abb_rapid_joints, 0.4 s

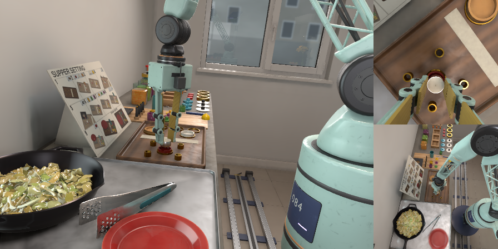R joints 35 32 134 0 15 24, 473 -312 69, 0 0 -100, -86 -50 0, 36. Torso joints 145. Base. Camera 596 599 385, -20 -94 -28, -98 18 9
MoveAbsJ [35.2,31.8,133.6,0.5,14.7,24.0], vmax, fine, tool0;
g_MoveTo 36.3;
Set_torso [145.0];
Set_base [0.0,0.0,0.0];

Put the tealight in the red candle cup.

MoveAbsJ [35.1,33.8,133.9,0.4,12.4,24.2], vmax, fine, tool0;
g_MoveTo 31.8;
Set_base [0.1,0.2,0.0];
